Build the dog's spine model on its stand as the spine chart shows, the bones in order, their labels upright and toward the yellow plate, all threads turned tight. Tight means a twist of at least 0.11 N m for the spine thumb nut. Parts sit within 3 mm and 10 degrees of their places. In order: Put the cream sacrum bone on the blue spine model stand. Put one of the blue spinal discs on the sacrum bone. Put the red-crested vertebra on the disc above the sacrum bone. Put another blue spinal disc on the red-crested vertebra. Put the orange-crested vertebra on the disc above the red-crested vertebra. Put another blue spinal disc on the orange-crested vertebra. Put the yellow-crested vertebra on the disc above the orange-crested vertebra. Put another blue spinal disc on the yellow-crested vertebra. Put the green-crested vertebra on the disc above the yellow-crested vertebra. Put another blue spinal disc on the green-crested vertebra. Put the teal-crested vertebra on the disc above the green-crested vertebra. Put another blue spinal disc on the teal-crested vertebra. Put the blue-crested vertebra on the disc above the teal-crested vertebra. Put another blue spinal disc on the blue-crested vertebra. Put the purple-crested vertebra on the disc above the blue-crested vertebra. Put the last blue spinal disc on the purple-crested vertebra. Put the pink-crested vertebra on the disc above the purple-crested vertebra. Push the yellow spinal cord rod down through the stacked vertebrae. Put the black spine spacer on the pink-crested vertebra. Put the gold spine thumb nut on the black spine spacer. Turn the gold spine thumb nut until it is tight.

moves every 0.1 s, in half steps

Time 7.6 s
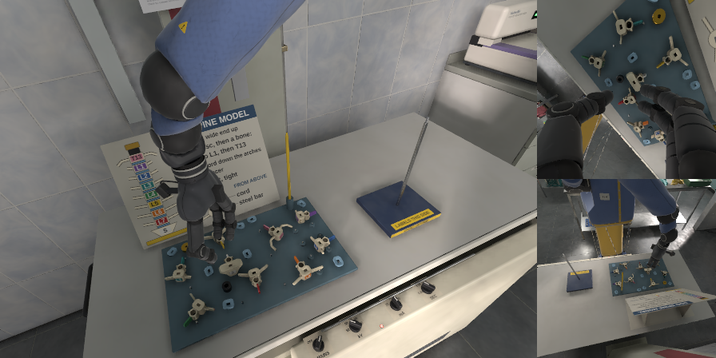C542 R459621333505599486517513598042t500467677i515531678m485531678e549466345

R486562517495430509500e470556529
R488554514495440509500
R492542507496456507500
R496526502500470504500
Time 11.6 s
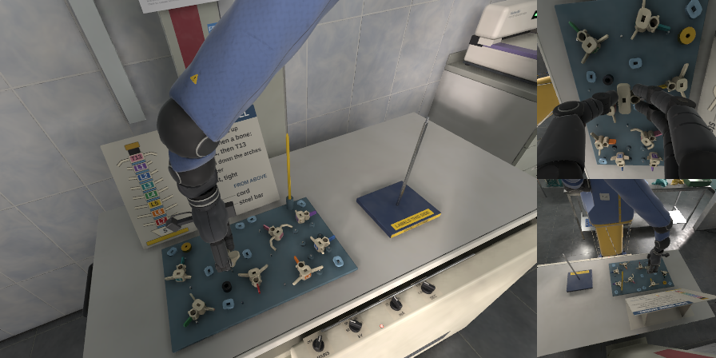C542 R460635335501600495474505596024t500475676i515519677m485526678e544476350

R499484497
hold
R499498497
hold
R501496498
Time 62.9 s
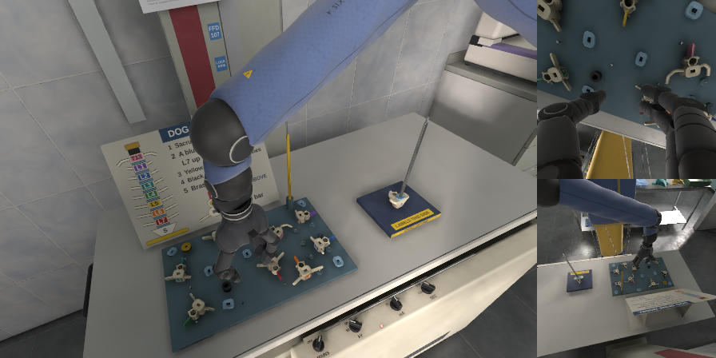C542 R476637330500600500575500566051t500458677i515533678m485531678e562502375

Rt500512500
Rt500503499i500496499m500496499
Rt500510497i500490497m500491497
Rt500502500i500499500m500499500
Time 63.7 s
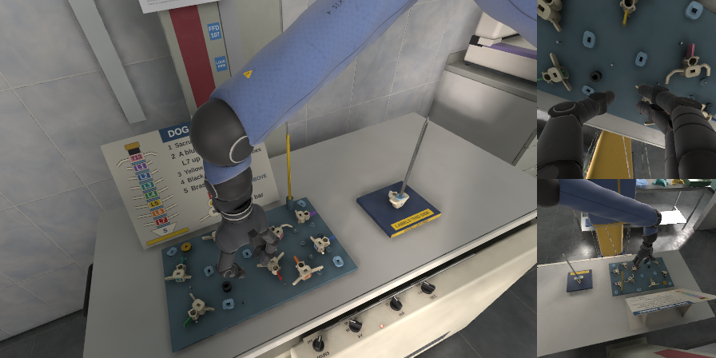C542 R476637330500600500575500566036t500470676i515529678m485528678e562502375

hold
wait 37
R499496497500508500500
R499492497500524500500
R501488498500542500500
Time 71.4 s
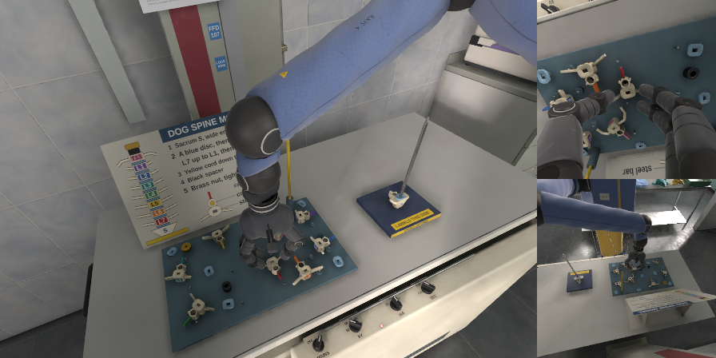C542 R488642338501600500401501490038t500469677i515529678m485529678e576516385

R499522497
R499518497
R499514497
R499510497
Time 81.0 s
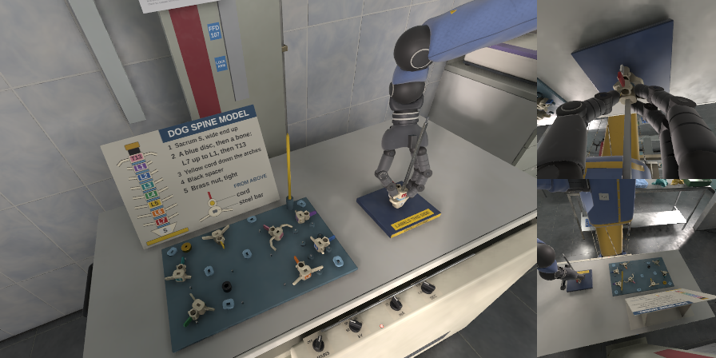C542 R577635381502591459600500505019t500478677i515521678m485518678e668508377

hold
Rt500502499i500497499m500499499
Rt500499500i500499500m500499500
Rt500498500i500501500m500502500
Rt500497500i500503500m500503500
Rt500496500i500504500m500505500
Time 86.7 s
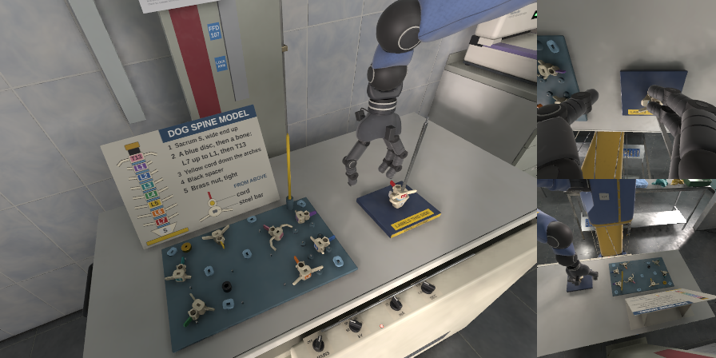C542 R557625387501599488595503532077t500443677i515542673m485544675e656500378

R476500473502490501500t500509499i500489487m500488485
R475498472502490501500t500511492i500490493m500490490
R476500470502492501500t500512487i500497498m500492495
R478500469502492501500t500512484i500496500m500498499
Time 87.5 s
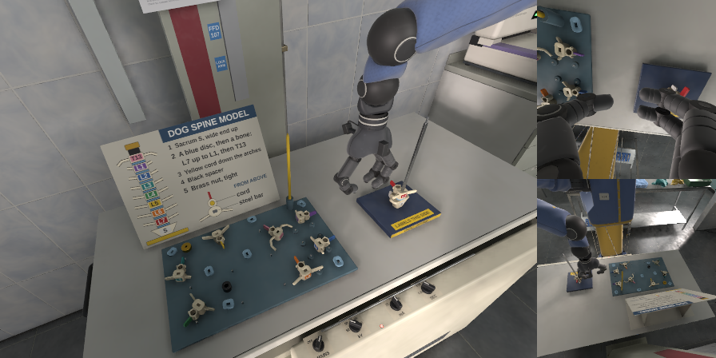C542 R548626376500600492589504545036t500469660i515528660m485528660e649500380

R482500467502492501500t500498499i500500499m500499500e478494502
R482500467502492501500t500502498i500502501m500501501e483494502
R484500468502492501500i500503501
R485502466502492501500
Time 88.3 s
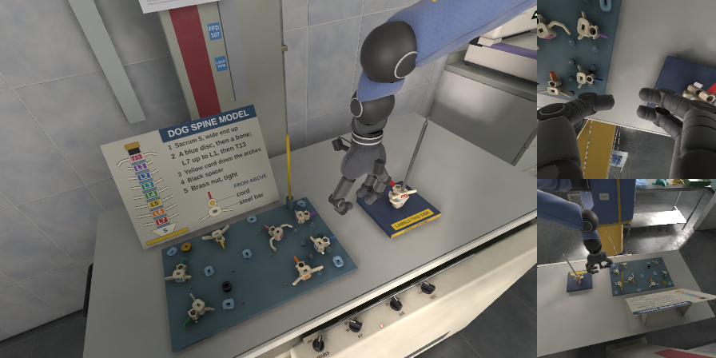C542 R541628362500600495584503555034t500471658i515527660m485527660e639498382

R487504467502492501500
R487504467502492501500
R485504466503492499500
R486506464503492499500
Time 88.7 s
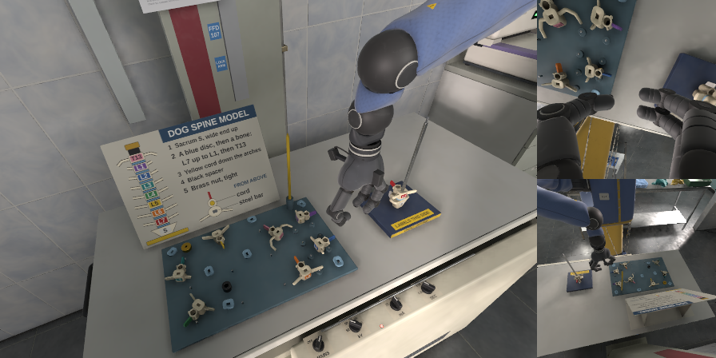C542 R538629356500600496580502560034t500471658i515527660m485527660e634498383

R486506464502494501500e476498502
R487506467502494501500
R487506467500492500500
R487508467500492500500
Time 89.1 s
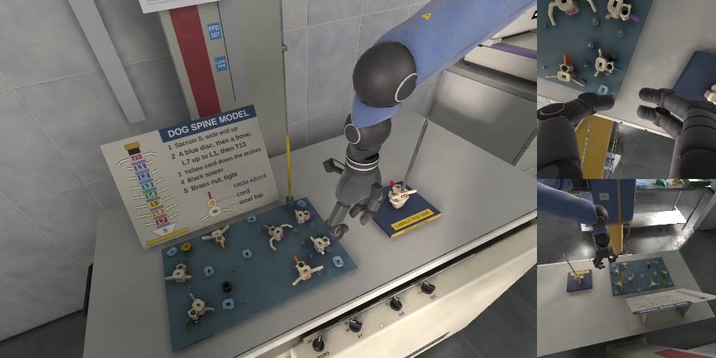C542 R535631349500600497577501564034t500471658i515527660m485527660e627497383

R487510470502494501500
R487512470502494501500
R488512468502494501500
R487514470502494501500
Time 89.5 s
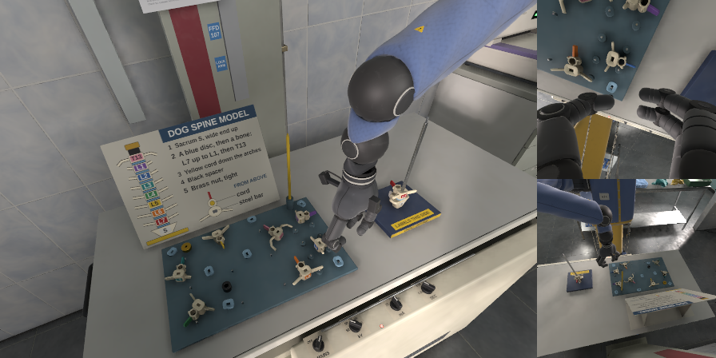C542 R533634343500600499574501567034t500471658i515527660m485527660e620499384

R486516471502494501500
R487518474502494501500
R488522477
R489524480501496498500e469514505
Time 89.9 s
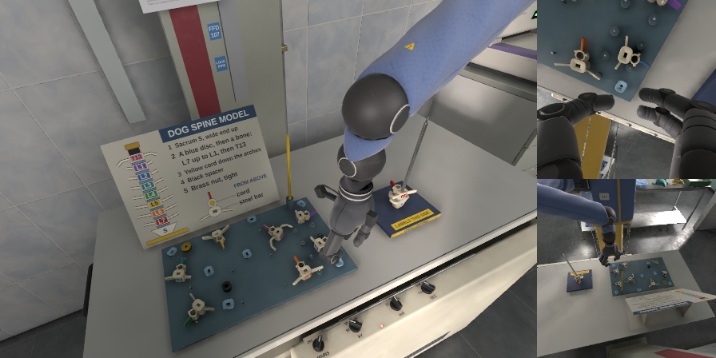C542 R530639338500600500571501570034t500471658i515527660m485527660e613502386

R492524486e476514505
R496520491500498500500
R499512495
R499502497
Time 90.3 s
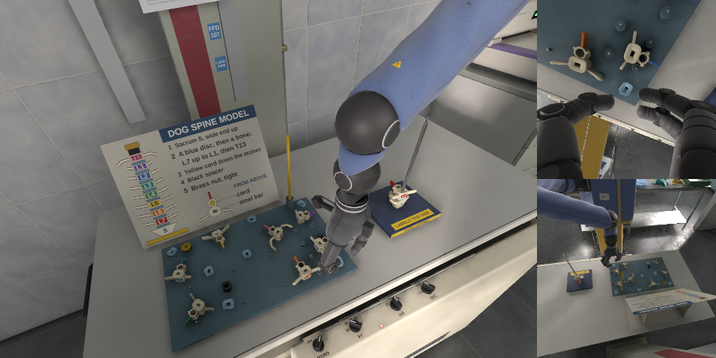C542 R529643336500600500570500571034t500471658i515527660m485527660e609504386

hold
hold
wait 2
R498498499
hold
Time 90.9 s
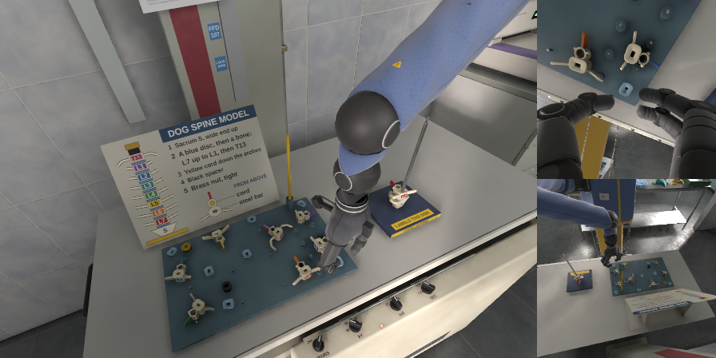C542 R529643336500600500570500571034t500471658i515527660m485527660e609504386

hold
hold
R498510499502496501500
R498524499
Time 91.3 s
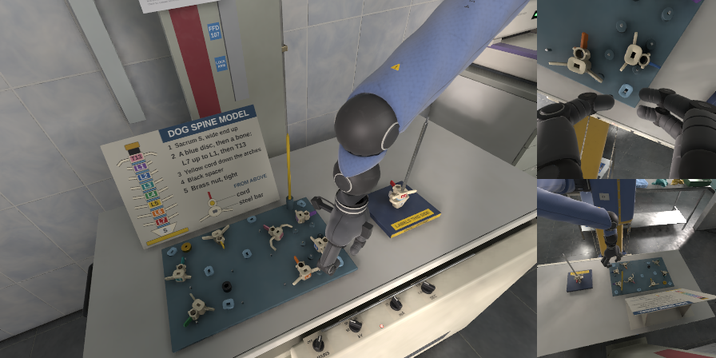C542 R529645337500600500569500572034t500471658i515527660m485527660e608505387

R498530499500496500500
R499526497
R500518496
R500510496
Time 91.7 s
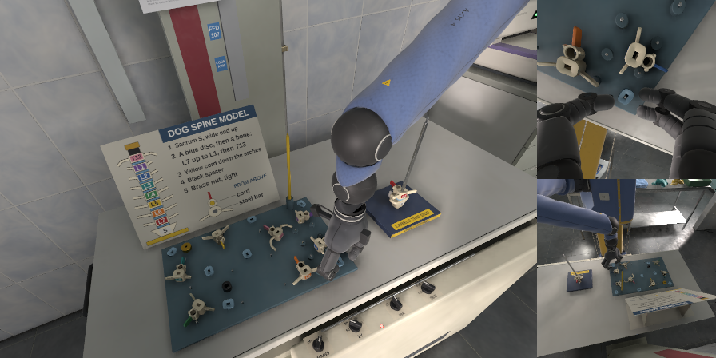C542 R529650337500600500568500573034t500471658i515527660m485527660e607510388

hold
hold
hold
R498500499t500505500i500495500m500495500
hold
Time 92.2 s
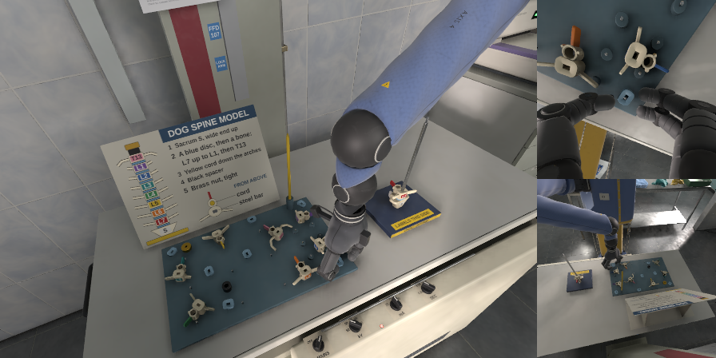C542 R529651337500600500568500573030t500473658i515525660m485525660e607510388

Ri500495500m500495500
Rt500503500i500495500m500495500
Ri500495500m500495500
Rt500503500i500495500m500495500
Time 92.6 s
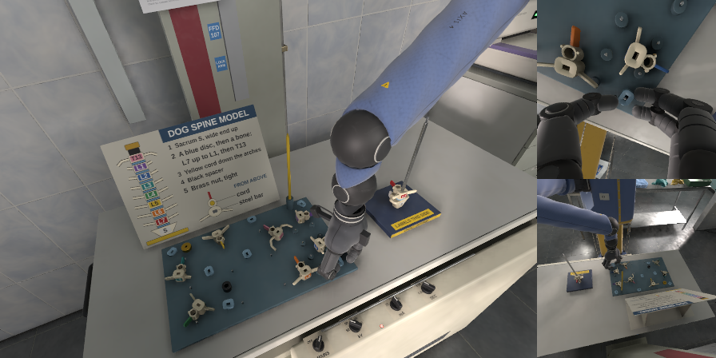C542 R529651337500600500568500573020t500477658i515519660m485519660e606511388

Rt500503500i500495500m500495500
Rt500501500i500499500m500495500
Rt500499500m500495500
Rm500495500
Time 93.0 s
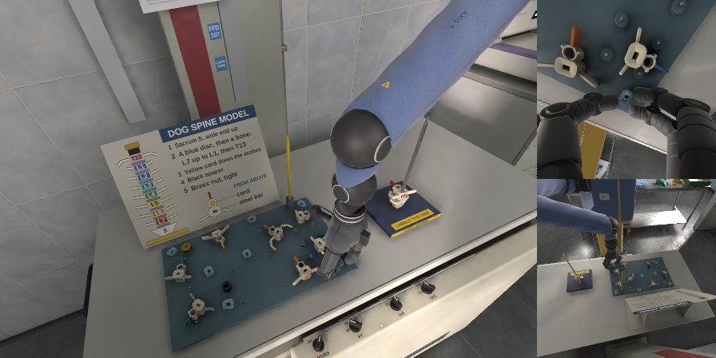C542 R529651337500600500568500573016t500477659i515518660m485513660e607510388

Rm500495500
Rm500495500
Rt500502499i500499499m500500499
Rt500504499i500497499m500500499
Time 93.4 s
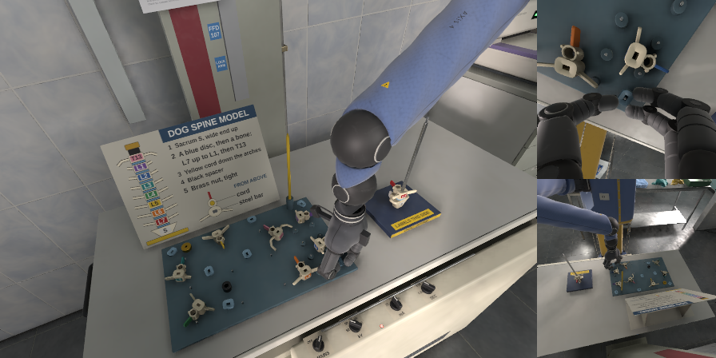C542 R529651337500600500568500573014t500477658i515518660m485510660e606510388

Ri500498499
Ri500497499
R499494497t500503499m500499499
R499490497
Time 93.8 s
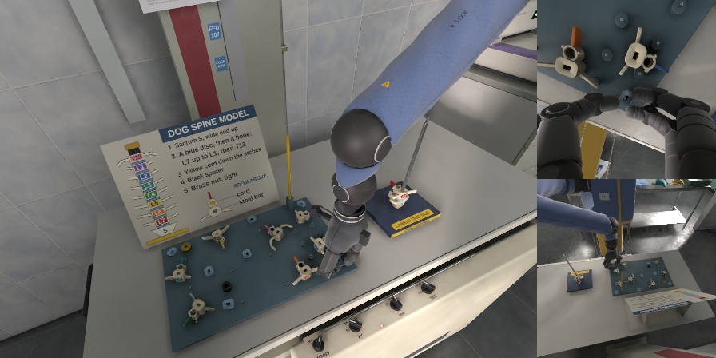C542 R529650337500600500568500573012t500479659i515518660m485510659e607510388

R499482497i500496499
R501474498t500503499m500499500e508480493
R501468498t500504499m500498500
R499466497t500504498
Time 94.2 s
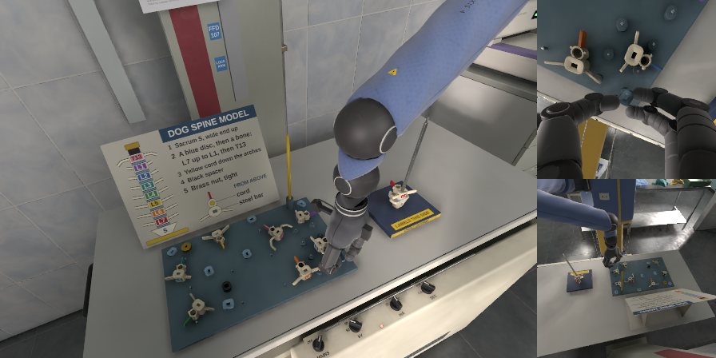C542 R529646337499600500568500573012t500479659i515518661m485509659e608506387

R499468497i500495498m500498499
R498472499
R498484496
R498494496
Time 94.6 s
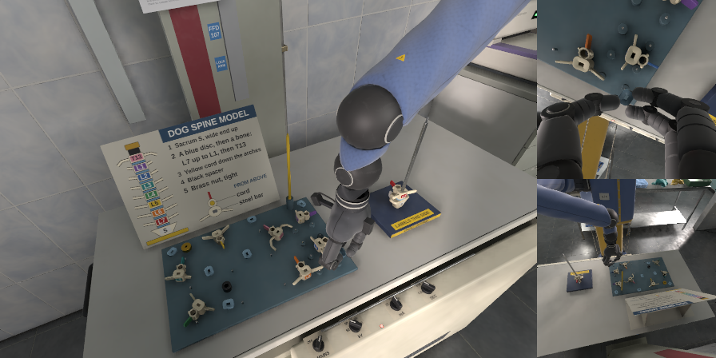C542 R529641337499600500568500573012t500479659i515518661m485509660e610503386

hold
hold
R505478503501512498500
R516454509501526498500
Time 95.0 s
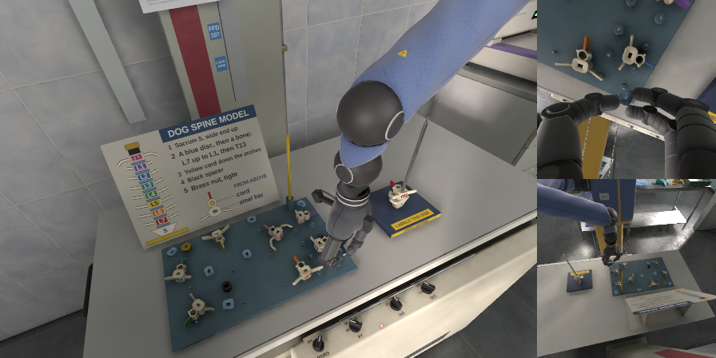C542 R530638338500600500572500569012t500479659i515518661m485509660e610502385

R525434517500532500500e567460483
R535422524500534500500e584454479
R539414532500534500500t500505498m500498499e594452473
R540412534500534500500i500494497m500497498
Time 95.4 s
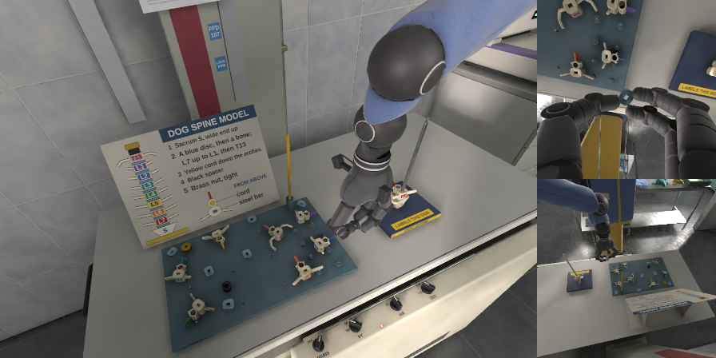C542 R537622344499600500587501549012t500479659i515518661m485509660e627491381

R542414535499534497500t500505497
R543412538499534497500
R543412538501532498500m500498499e590470464
R544412539501534498500e585470461
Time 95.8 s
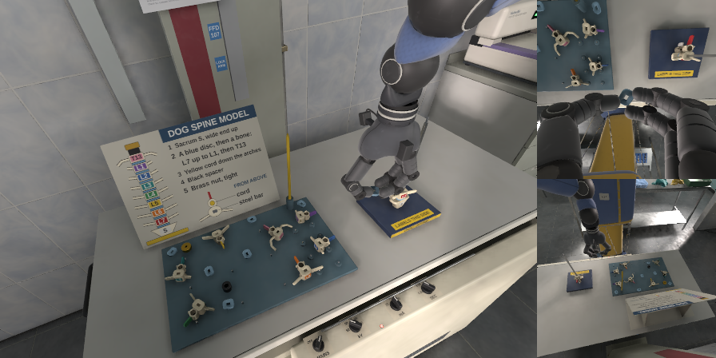C542 R547603352499600500597501526011t500479659i515518660m485508659e647484373

R544416539499536497500e579476462
R545416542499536497500e576484463
R549420544501538498500e572488463
R551420548501542498500e569490463
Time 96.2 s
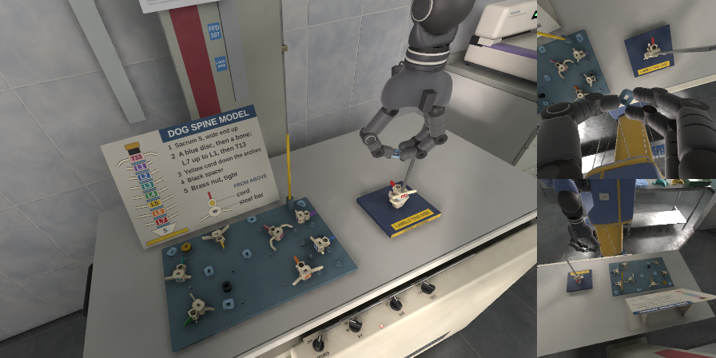C542 R558586361499600500600501498011t500479659i515517660m485508659e664480365

R555426550499546497500e563496467
R555436552499550497500e556498470
R555450552502552497500e549484463
R552466550502552497500e537468455
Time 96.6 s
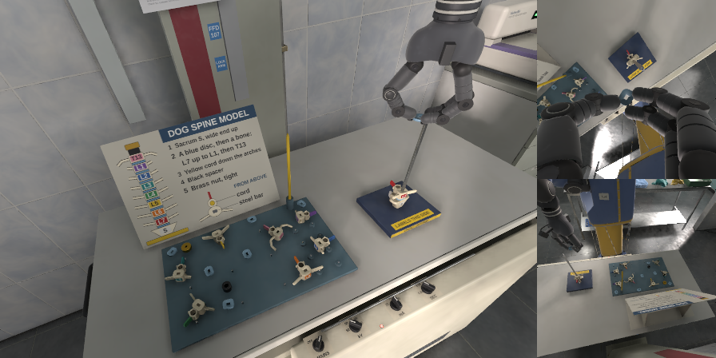C542 R570574373499600499593501462011t500479659i515517660m485508659e677478357

R543486541502546497500e527472460
R533502530501538498500e520494481
R521512519501526498500
R512512511501514498500
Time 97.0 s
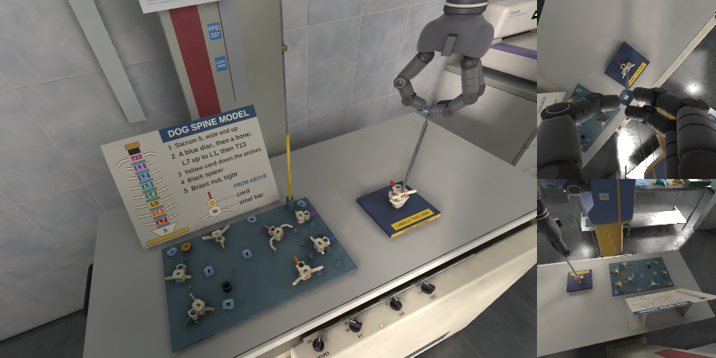C542 R577575379500600499581500441011t500479659i515517660m485508659e681475352

R503508502i500495498m500500501
R499500497t500504498i500496498
hold
hold
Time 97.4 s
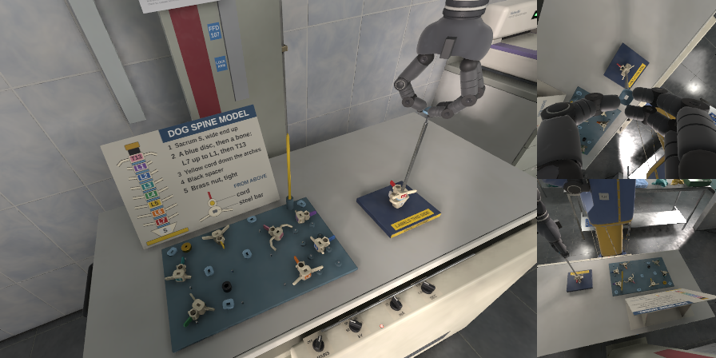C542 R577576379500600499580500440011t500479659i515518661m485508659e681476352

hold
R501506498503506499500
R501514498503512499500
R499516497500510500500
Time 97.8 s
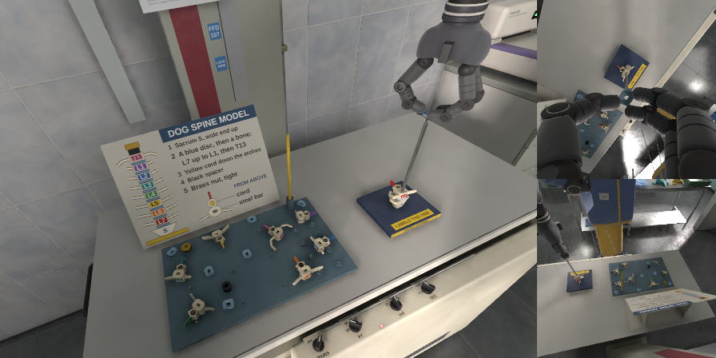C542 R577578380500600500577500436011t500479659i515518661m485508660e681476352

R499514497
R499514497
R499512497
R498506496
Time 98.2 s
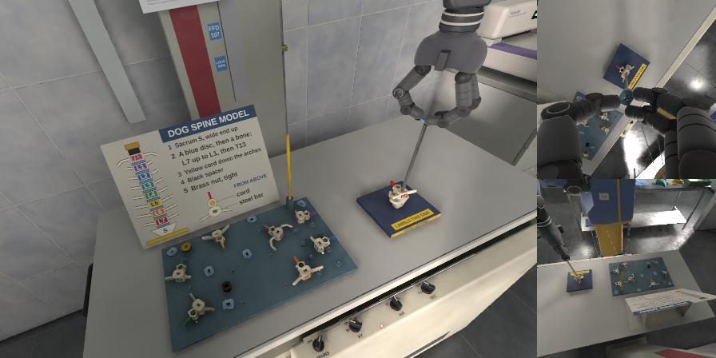C542 R577581380500600500576500435011t500479659i515518661m485508660e681478354

hold
hold
hold
R499510497t500503498
R499524497496500502500
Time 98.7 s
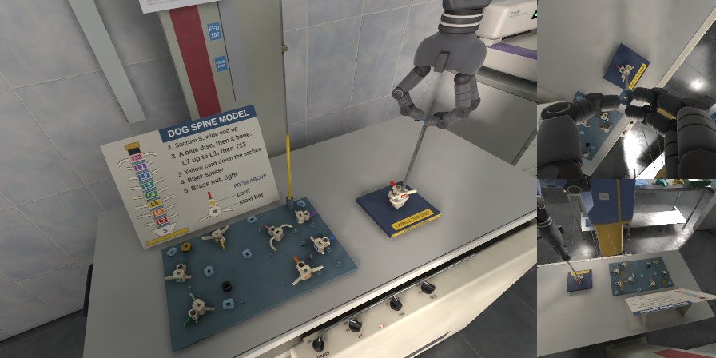C542 R577582380500600500576500435011t500479659i515518661m485508660e681479354

R501530498488500505500t500503499i500496498e515530511
R500528500479500509500m500501500e519536511
R500528500472500512500e520544514
R500530500470500513500t500502499
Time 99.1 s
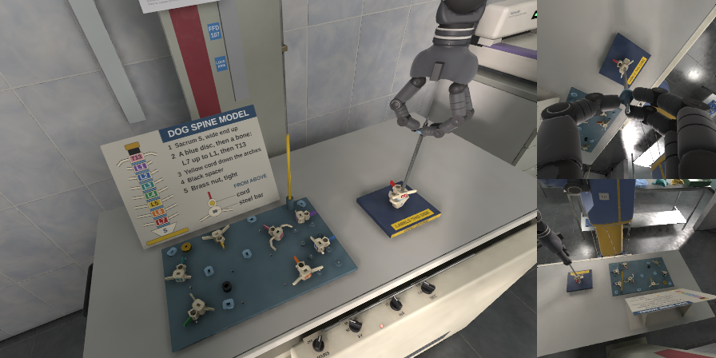C542 R577589380495599486577495436011t500480659i515518661m485509660e684485357

R500534500467500513500
R500536500468500512500
R500544500472502512500
R499554497479502509500m500499499
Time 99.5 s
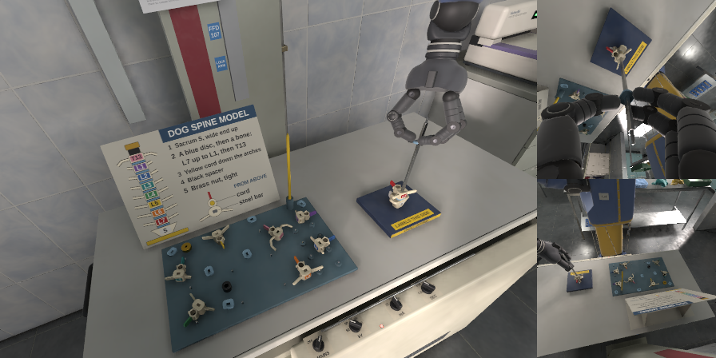C542 R577597380486592464577487437012t500479659i515518660m485510660e687496361

R499568497488500505500t500503498e500542521
R499582497t500503499e495538520
R498588496e495540520
R499586495t500502500i500496499
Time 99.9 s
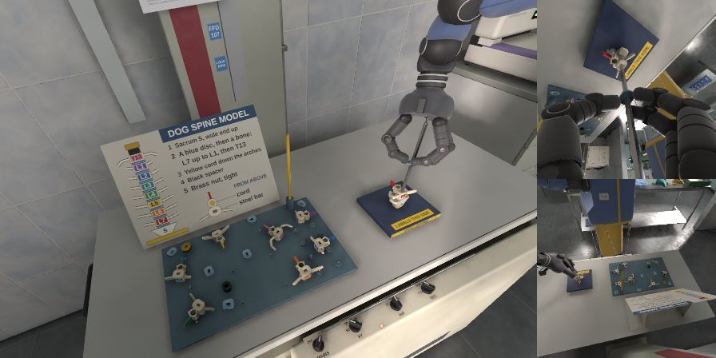C542 R577614380485590459577485438012t500479659i515518660m485509659e685504366

R500582496t500502499e504560521
R500576496e510580522
R500558496t500503498i500496498e511574518
R499542497
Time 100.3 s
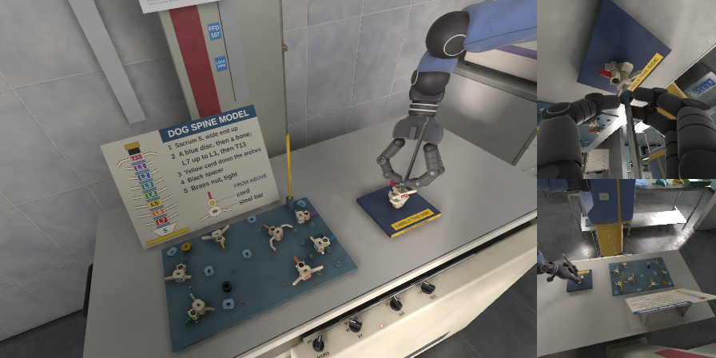C542 R577630380485590459577485438012t500479659i515518661m485509659e686517370

R498524496t500503499
R498516496
hold
hold
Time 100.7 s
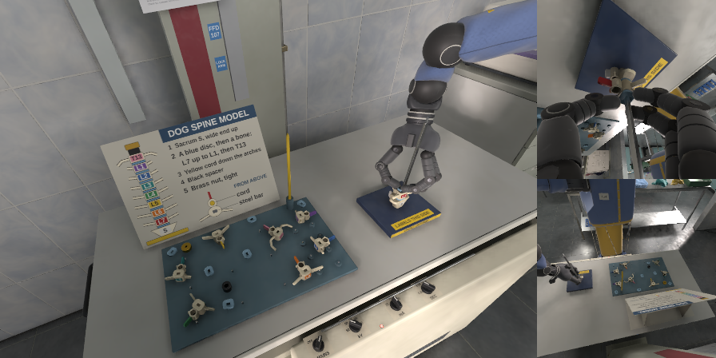C542 R577634380485590460577485438012t500479658i515518660m485509659e685520371

R500498496
hold
Rt500502499i500497499
Rt500501500i500499500
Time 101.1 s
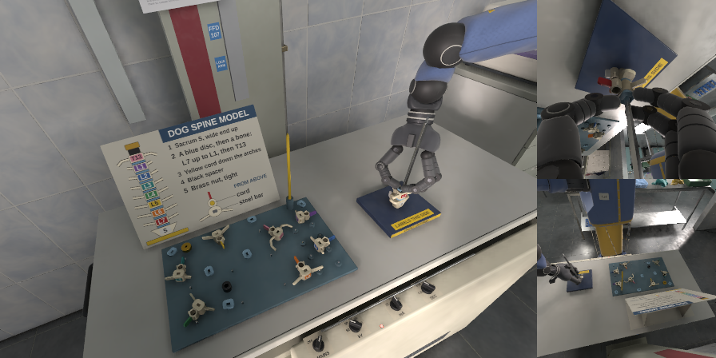C542 R577634380484590460577486438012t500479659i515518660m485509659e686520371

Rt500499500i500501500m500501500
Rt500498500i500502500m500503500
Rt500496500i500504500m500504500
Rt500495500i500505500m500505500
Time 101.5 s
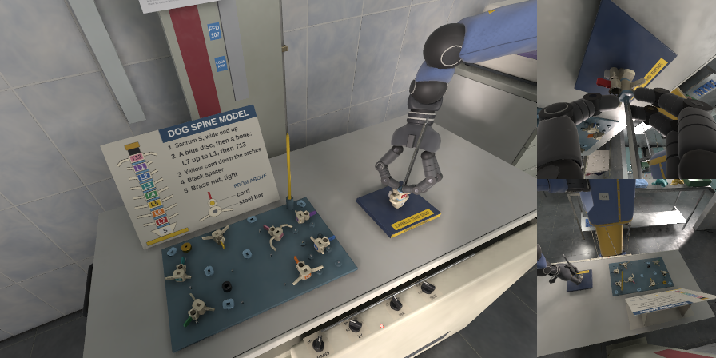C542 R577635380484590460577486438016t500477659i515520660m485511659e686520371

Rt500493500i500508500m500515501
Rt500496500i500505500
hold
hold
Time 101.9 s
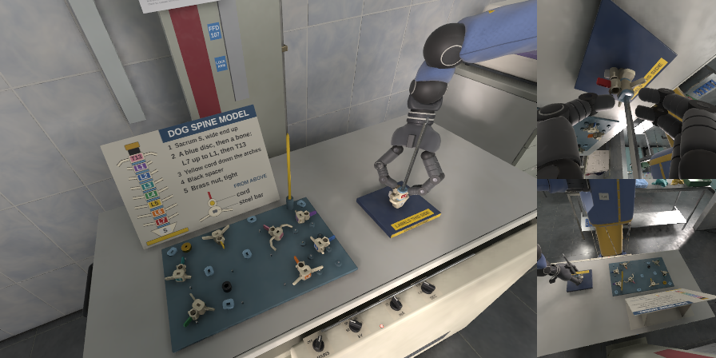C542 R577634380484590460577486438032t500471659i515527660m485526660e686520371

Rt500501500m500502500
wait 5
R499494497
R499484497
R500474500
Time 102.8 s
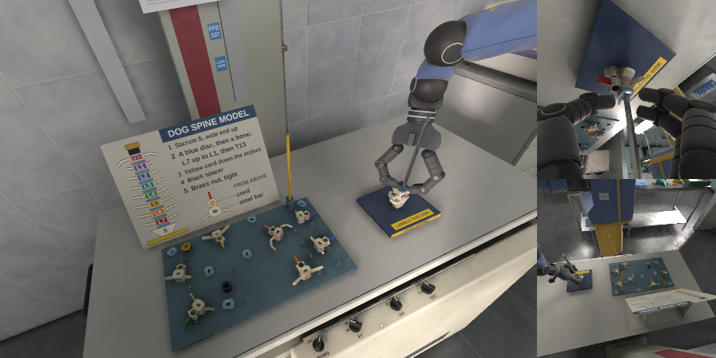C542 R577633380484590460577486438032t500472659i515527660m485527660e686519370

R506466506508500498500
R516460516517500494500
R527460529527500490500
R533470535530500487500
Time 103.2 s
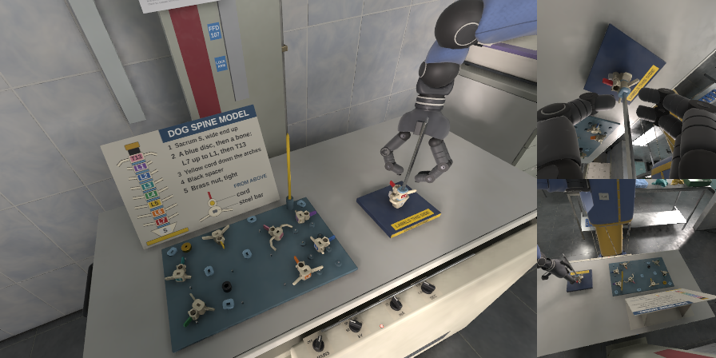C542 R582625385489596473577491436032t500472659i515527660m485527660e689515368

R521482524522498490500
R507492508
hold
hold
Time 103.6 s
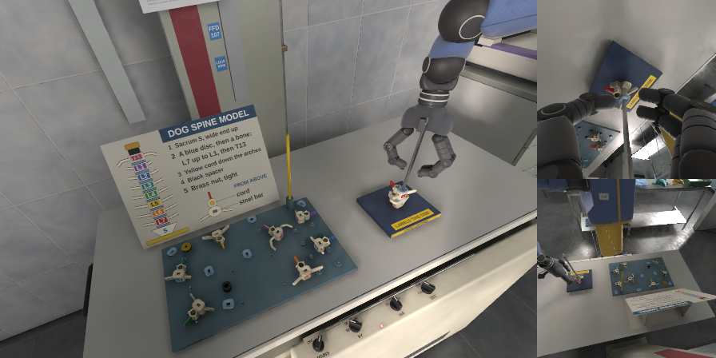C542 R584624388492597479577493436032t500472659i515527660m485527660e689513367

Rt500499500
Rt500493507i500507507m500507507
Rt500473518i500527517m500527517
Rt500457519i500549518m500549518
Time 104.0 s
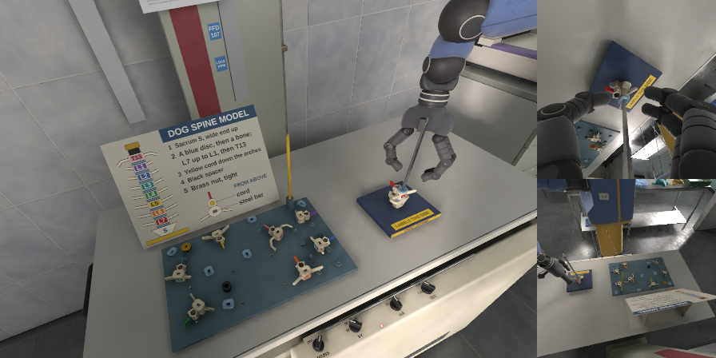C542 R584624388492597479577493436066t500455672i515544674m485544674e689513367

Rt500451510i500553509m500553509
Rt500467502i500536501m500536501
Rt500479498i500517498m500517498
Rt500490498
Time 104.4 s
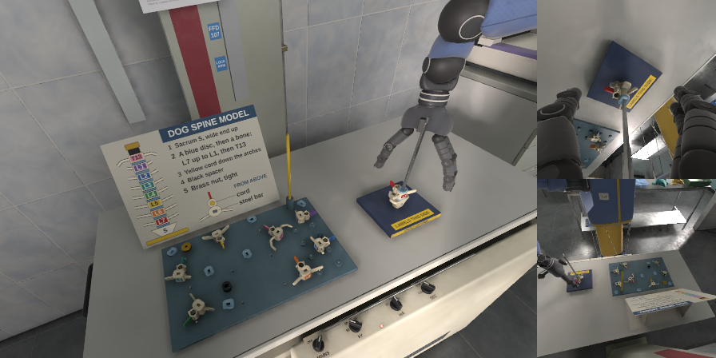C542 R584624388492597479577493436152t500411678i515590678m485590678e689513367

hold
R502496501500502500500t500503499i500496500m500496500e502496497
R513492514501506498500t500512500i500488500m500488500
R522486531502510497500i500489500m500488500
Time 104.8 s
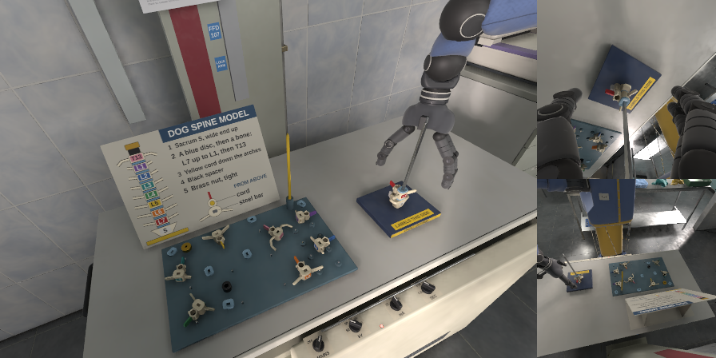C542 R586624390492598480575492434142t500417677i515581679m485581679e689512366

R522482542502516497500t500510499i500490499m500489499
R515478550501522494500t500507499i500490499m500489499
R502476549502530492500t500506500i500489500m500489500
R484476544503536490500t500506500i500488500m500488500
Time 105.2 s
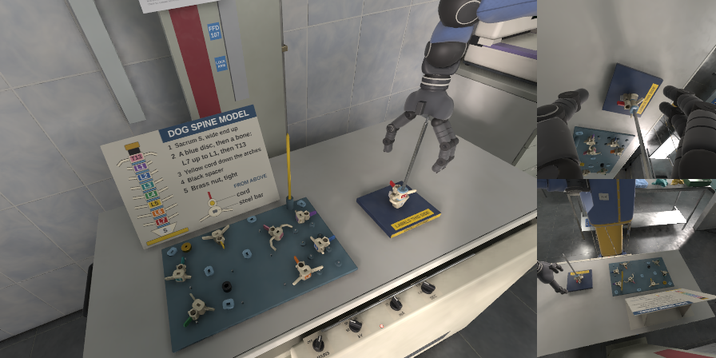C542 R588620401493598482561490421120t500426677i515569678m485568678e689511366

R464480535504540489500t500507500i500488500m500487500e456480521
R452484528504542489500t500508500i500488500m500488500
R443488518505542491500t500508500i500488500m500488500
R439494509505540491500t500508500i500488500m500488500
